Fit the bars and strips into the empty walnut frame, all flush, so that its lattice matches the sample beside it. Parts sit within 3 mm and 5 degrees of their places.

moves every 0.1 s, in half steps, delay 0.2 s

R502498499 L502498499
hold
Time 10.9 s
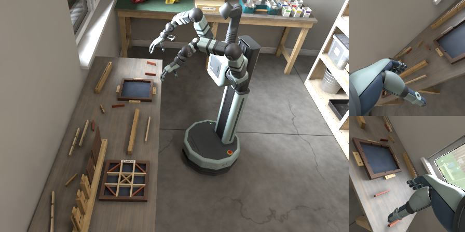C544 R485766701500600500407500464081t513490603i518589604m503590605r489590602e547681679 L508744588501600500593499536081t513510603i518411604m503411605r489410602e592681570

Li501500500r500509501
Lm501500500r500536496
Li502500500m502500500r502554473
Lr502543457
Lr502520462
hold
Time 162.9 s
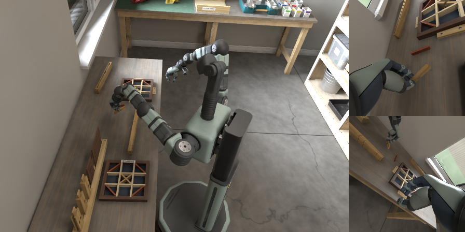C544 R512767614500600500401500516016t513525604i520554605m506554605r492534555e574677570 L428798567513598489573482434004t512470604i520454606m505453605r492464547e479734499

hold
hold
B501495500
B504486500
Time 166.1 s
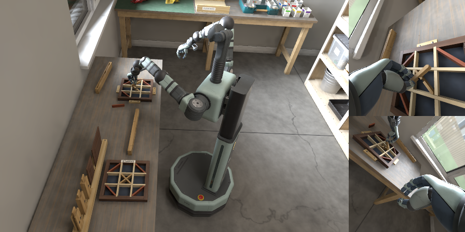C544 R531767690500600500401500516016t513525604i520554605m506554605r492534555e593677645 L446800642514598488573482434004t512470604i520454605m505453605r492464547e498735575

L501512491
hold
hold
hold
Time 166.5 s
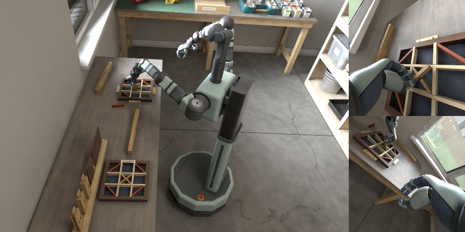C544 R531767690500600500401500516016t513525604i520554605m506554605r492534555e593678645 L446804640517598489575480437004t512470604i520454605m505453605r492464547e497738575

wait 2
L501498491t502489497
hold
L501498491
hold
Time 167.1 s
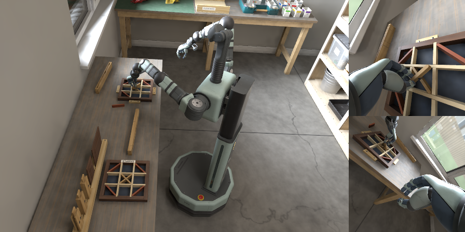C544 R531767690500600500401500516016t513525604i520554605m506554605r492534555e593678645 L446804640517598489575480437004t512470604i520454605m505453605r492464547e497738574

hold
L507500496493502504500
L510500497490504507500
L508502498494502506500
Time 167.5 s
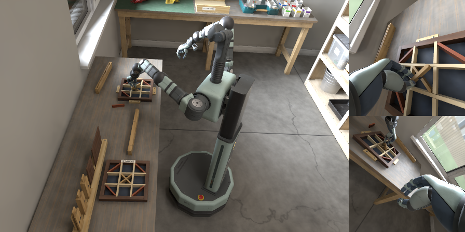C544 R531767690500600500401500516016t513525604i520554605m506554605r492534555e593678645 L446804640517598489575480437004t512470604i520454605m505453605r492464547e496737574

L503504495e503504503
L503506495e500502500
L503502497
L505504494505500496500
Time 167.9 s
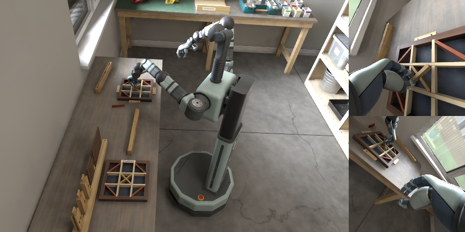C544 R531767690500600500401500516016t513525604i520554605m506554605r492534555e593677645 L446805640513598484575480437004t512470604i520454605m505453605r492464547e499738576

L503504495508500493500
R501498497 L498500492508500493500
L500500494
L502500493
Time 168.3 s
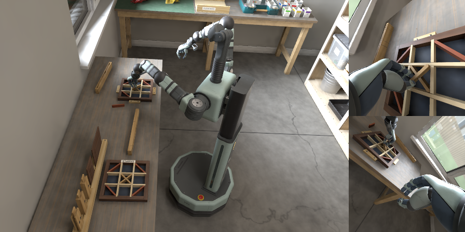C544 R531767690500600500401500516016t513525604i520554605m506554605r492534555e592677645 L447806640515598487575480436004t512470604i520454605m505453605r492464547e497737574

hold
hold
hold
Lt502487495i499507497
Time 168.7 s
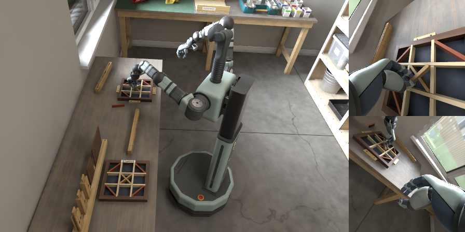C544 R531767690500600500401500516016t513525604i520554605m506554605r492534555e593677645 L446807640517598489574480436004t512470604i520454605m505453605r492464547e496737573

L501498496t502484493i498509496m500507496
L501500496t502483493
L503504497t502482493i498510496m500509496
L503506495
